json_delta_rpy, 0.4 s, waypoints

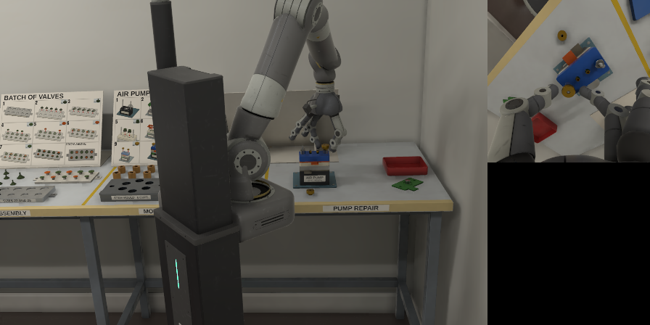R 491 175 940, -1 -1 -100, -14 99 -1, 38, tips 0 -31 175, 30 120 161, 0 30 178, -30 118 162. Base. Camera -697 -1168 1521, 51 79 -33, 83 -56 -5

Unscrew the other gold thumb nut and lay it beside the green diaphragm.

{"arm": {"position": {"x": -1.3, "y": -0.2, "z": 0.9}, "rotation": {"roll": 0.3, "pitch": -0.2, "yaw": -49.1}, "grip": 0.26, "thumb": {"thumb_x": 0.0, "thumb_y": -1.5, "thumb_z": 1.1}, "index": {"index_x": 0.0, "index_y": 4.8, "index_z": -3.6}, "middle": {"middle_x": 0.0, "middle_y": 0.4, "middle_z": 0.4}, "ring": {"ring_x": 0.0, "ring_y": 5.9, "ring_z": -5.0}}}
